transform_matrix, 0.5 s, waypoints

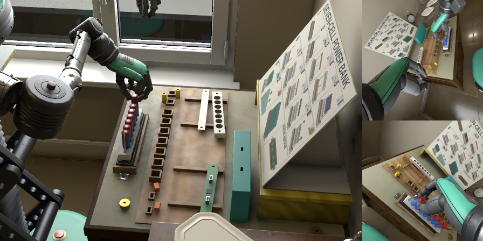R 385 96 913, 0 -2 -100, 98 20 0, 10, tips 15 33 124, 24 57 126, 6 60 125, -10 42 56, -22 42 51. L 372 361 1023, 0 0 -100, -62 78 0, 13, tips 15 -33 124, 24 -61 126, 6 -61 125, -10 -41 66, -22 -39 59. Base. Camera 626 -1024 1714, -8 79 -61, 99 11 0
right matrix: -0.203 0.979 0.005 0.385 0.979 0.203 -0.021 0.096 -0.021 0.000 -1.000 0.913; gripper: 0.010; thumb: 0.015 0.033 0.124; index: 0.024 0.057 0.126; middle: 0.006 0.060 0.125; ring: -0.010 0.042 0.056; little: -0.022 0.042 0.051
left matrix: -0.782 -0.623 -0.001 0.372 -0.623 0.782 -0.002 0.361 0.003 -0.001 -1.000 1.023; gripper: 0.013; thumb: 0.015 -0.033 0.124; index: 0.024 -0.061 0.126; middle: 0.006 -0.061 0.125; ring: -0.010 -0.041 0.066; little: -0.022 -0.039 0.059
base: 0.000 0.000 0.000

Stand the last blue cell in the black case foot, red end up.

right matrix: -0.203 0.979 0.005 0.385 0.979 0.203 -0.020 0.095 -0.021 0.001 -1.000 0.900; gripper: 0.000; thumb: 0.017 0.047 0.119; index: 0.022 0.049 0.123; middle: 0.006 0.054 0.122; little: -0.021 0.041 0.052
left matrix: -0.782 -0.623 -0.001 0.372 -0.623 0.782 -0.003 0.361 0.003 -0.001 -1.000 1.023; little: -0.021 -0.039 0.059
